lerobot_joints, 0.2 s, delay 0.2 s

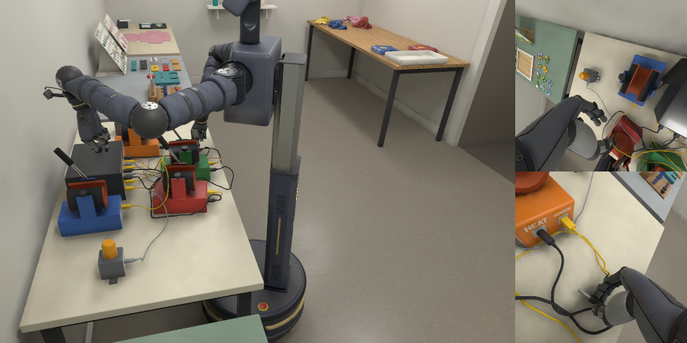R joints 72 47 -125 123 -142 72 -25, 333 -201 830, -15 34 -93, 50 -78 -37, 10, tips 16 34 124, 23 59 125, 6 59 125, -10 41 56, -22 41 51. L joints 88 70 -79 96 -81 112 -64, 441 371 1133, -24 -63 -74, 14 -78 61, 29, tips 15 -25 124, 23 -68 126, 6 -69 125, -10 -40 66, -22 -39 59. Torso joints 799. Base. Camera -219 1379 1711, 13 -84 -52, -98 -18 4
{"right_j1.pos": 71.8, "right_j2.pos": 47.1, "right_j3.pos": -125.1, "right_j4.pos": 123.1, "right_j5.pos": -142.3, "right_j6.pos": 72.2, "right_j7.pos": -25.2, "right_grip.pos": 10, "right_thumb_x.pos": 15.5, "right_thumb_y.pos": 34.4, "right_thumb_z.pos": 124.2, "right_index_x.pos": 23.3, "right_index_y.pos": 59.3, "right_index_z.pos": 125.0, "right_middle_x.pos": 6.4, "right_middle_y.pos": 59.1, "right_middle_z.pos": 125.5, "right_ring_x.pos": -9.8, "right_ring_y.pos": 41.3, "right_ring_z.pos": 56.4, "right_little_x.pos": -21.6, "right_little_y.pos": 41.3, "right_little_z.pos": 51.4, "left_j1.pos": 87.7, "left_j2.pos": 69.8, "left_j3.pos": -78.9, "left_j4.pos": 95.7, "left_j5.pos": -80.8, "left_j6.pos": 112.3, "left_j7.pos": -64.0, "left_grip.pos": 30, "left_thumb_x.pos": 14.6, "left_thumb_y.pos": -24.9, "left_thumb_z.pos": 124.3, "left_index_x.pos": 23.3, "left_index_y.pos": -68.4, "left_index_z.pos": 125.6, "left_middle_x.pos": 6.1, "left_middle_y.pos": -68.6, "left_middle_z.pos": 125.2, "left_ring_x.pos": -9.8, "left_ring_y.pos": -40.3, "left_ring_z.pos": 65.8, "left_little_x.pos": -21.6, "left_little_y.pos": -39.2, "left_little_z.pos": 59.2, "t1.pos": 799.1, "forward.pos": 0.0, "left.pos": 0.0, "turn_left.pos": 0.0}

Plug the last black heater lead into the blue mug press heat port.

{"right_j1.pos": 75.4, "right_j2.pos": 44.1, "right_j3.pos": -121.2, "right_j4.pos": 123.2, "right_j5.pos": -136.2, "right_j6.pos": 76.6, "right_j7.pos": -24.9, "right_grip.pos": 0, "right_thumb_x.pos": 17.6, "right_thumb_y.pos": 56.4, "right_thumb_z.pos": 116.0, "right_index_x.pos": 21.8, "right_index_y.pos": 48.9, "right_index_z.pos": 121.3, "right_middle_x.pos": 5.1, "right_middle_y.pos": 47.6, "right_middle_z.pos": 120.5, "right_ring_x.pos": -9.9, "right_ring_y.pos": 42.3, "right_ring_z.pos": 56.0, "right_little_x.pos": -21.3, "right_little_y.pos": 41.7, "right_little_z.pos": 50.9, "left_j1.pos": 87.7, "left_j2.pos": 69.8, "left_j3.pos": -78.9, "left_j4.pos": 95.6, "left_j5.pos": -80.8, "left_j6.pos": 112.2, "left_j7.pos": -64.1, "left_grip.pos": 30, "left_thumb_x.pos": 14.0, "left_thumb_y.pos": -24.3, "left_thumb_z.pos": 124.3, "left_index_x.pos": 23.3, "left_index_y.pos": -69.3, "left_index_z.pos": 125.6, "left_middle_x.pos": 6.1, "left_middle_y.pos": -68.6, "left_middle_z.pos": 125.2, "left_ring_x.pos": -9.8, "left_ring_y.pos": -40.4, "left_ring_z.pos": 66.0, "left_little_x.pos": -21.0, "left_little_y.pos": -39.0, "left_little_z.pos": 58.4, "t1.pos": 799.2, "forward.pos": -0.1, "left.pos": 0.0, "turn_left.pos": 0.0}
